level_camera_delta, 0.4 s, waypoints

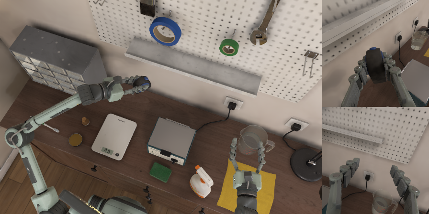R 309 1002 318, 15 9 98, 99 1 -15, 78. L -82 1037 591, 78 44 45, 50 -1 -87, 31. Camera 1442, 0 91 42, 100 0 0

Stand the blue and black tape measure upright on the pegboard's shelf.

R500500500 L466400511501462500485
